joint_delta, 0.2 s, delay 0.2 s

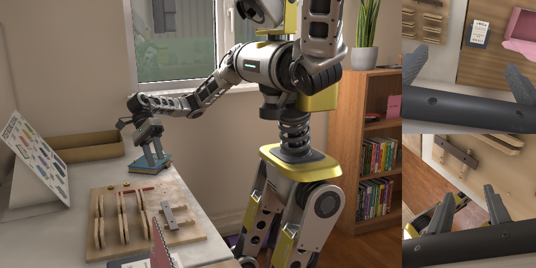R joints 33 42 -38 106 -91 84 8, 387 -112 140, -14 64 -75, 51 -61 -61, 42. L joints -22 141 50 83 -44 107 -148, 391 265 527, 0 0 -100, 0 100 0, 110. Torso joints 448. Base. Camera 494 909 504, -24 -93 -27, -97 26 -4

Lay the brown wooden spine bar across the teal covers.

R692273270442318626426500 L500499500500500500500500 B500500500
